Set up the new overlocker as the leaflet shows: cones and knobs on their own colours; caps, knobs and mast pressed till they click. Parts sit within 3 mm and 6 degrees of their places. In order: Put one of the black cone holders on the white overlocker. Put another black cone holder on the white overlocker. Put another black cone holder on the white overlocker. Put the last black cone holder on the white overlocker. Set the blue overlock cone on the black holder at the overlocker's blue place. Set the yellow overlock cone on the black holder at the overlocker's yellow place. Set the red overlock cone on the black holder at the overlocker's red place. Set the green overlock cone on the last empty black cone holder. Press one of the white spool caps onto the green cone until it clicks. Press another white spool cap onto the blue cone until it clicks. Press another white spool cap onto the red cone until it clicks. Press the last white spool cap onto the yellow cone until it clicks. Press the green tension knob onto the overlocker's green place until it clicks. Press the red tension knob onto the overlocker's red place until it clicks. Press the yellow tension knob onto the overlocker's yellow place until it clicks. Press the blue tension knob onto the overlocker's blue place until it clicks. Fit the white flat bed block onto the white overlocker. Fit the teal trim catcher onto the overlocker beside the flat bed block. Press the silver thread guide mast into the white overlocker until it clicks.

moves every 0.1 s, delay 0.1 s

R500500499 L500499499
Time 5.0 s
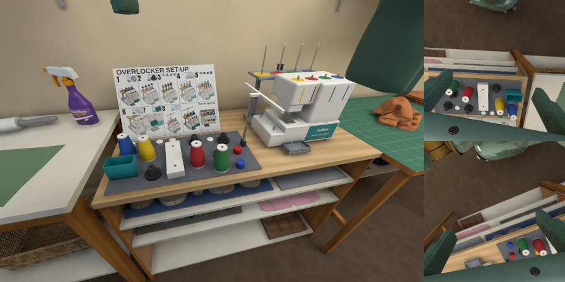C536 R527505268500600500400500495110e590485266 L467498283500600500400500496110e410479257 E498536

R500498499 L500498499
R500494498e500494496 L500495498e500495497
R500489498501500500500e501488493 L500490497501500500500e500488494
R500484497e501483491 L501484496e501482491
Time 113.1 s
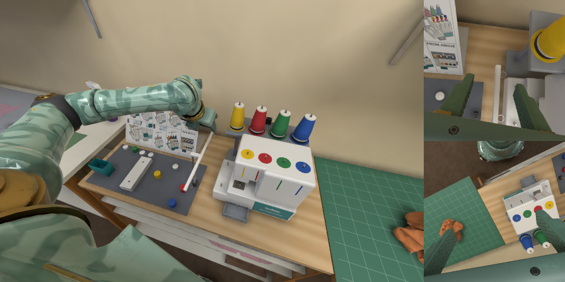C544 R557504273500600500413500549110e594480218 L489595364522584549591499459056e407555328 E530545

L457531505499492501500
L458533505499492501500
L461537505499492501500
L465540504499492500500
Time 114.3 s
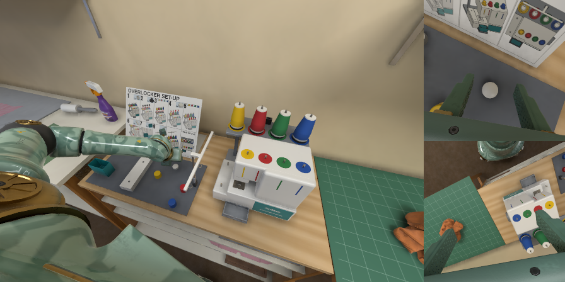C544 R557504273500600500413500549110e594479218 L453646369503587550600500494056e392564315 E530545

L501500499
hold
L500501499500500500488
L500507499
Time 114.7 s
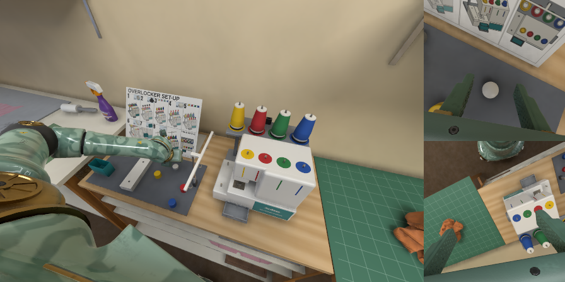C544 R557504273500600500413500549110e594480218 L453646369503587550600500494056e393564315 E530545

L500514499
L500517499
L500517499
L500516498e505505502
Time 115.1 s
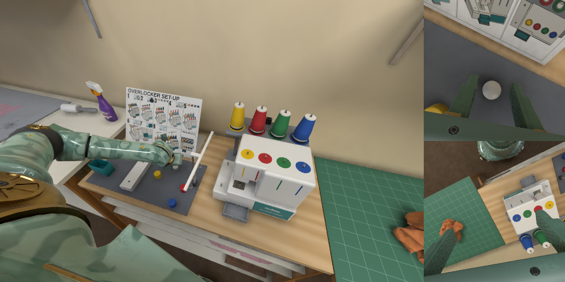C544 R557504273500600500413500549110e594480218 L453653369503587550600500494044e395567315 E530545

L499513499
L500506500
hold
hold
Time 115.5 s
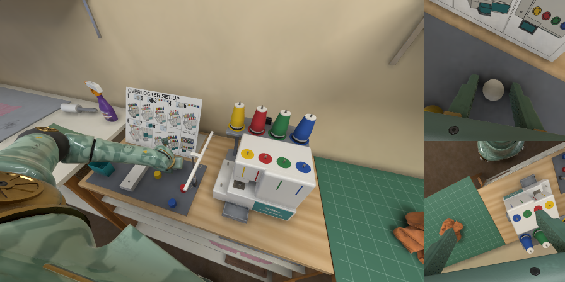C544 R557504273500600500413500549110e594480218 L453657369503587550600500494044e396569316 E530545

L500500499500500500460
L500500499500500500460
L500499500500500500465
L500499500
L500491500
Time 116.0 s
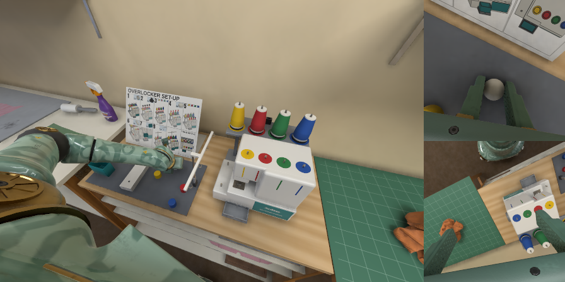C544 R557504273500600500413500549110e594480218 L453657368503587550600500494027e396569316 E530545

L500476500
L500461500
L500452500
L500447500
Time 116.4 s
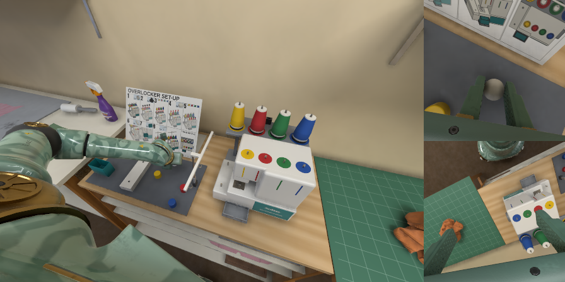C544 R557504273500600500413500549110e594479218 L453648368503587550600500494027e393564315 E530545

L500445500
L502445501
L506446501
L511447500
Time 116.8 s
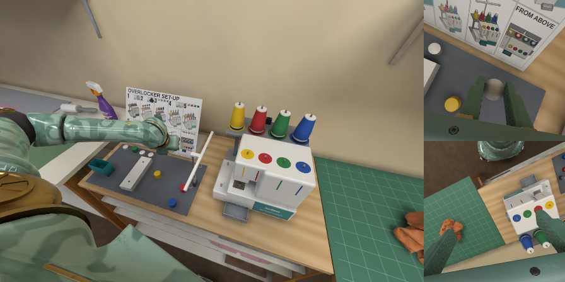C544 R557504273500600500413500549110e594479218 L453624369503587550600500494027e388554314 E530545

L518449500
L526453500500503500500
L534457500500507500500
L541463499500510500500
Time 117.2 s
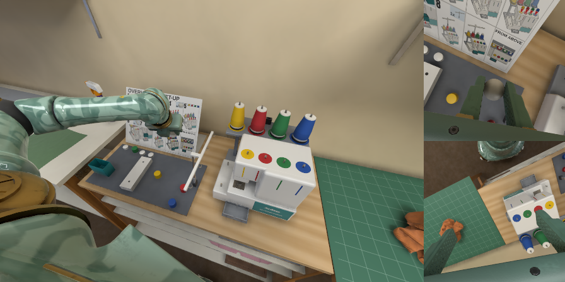C544 R557504273500600500413500549110e594479218 L461602368504587550600500492027e390551317 E530545

L546468499500513500500
L549473499500513500500e535499524
L551477499500512500500
L552480498500511500500
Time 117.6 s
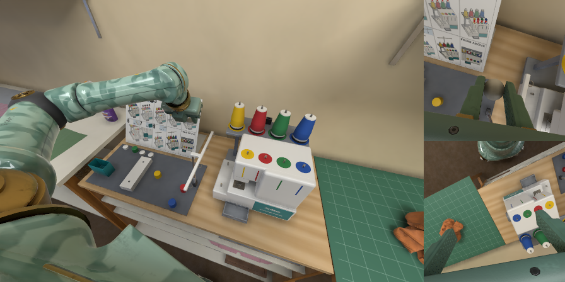C544 R557504273500600500413500549110e594479218 L480587368513587548597500474027e403551327 E530545

L553481498500511500500
L552480498501511499500
L552480498501511499500
L552480498500511499500
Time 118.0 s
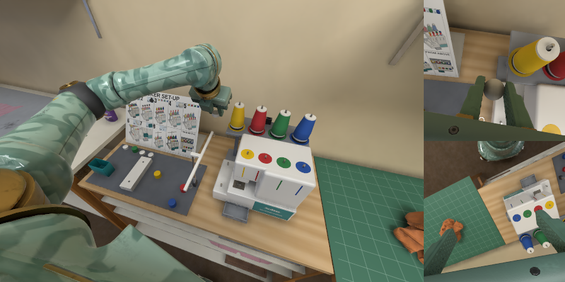C544 R557504273500600500413500549110e594479218 L503578367521587545591500458027e422550335 E530545

L552480498500511499500
L552480498501510499500
L552480497501511499500
L551481497501512499500
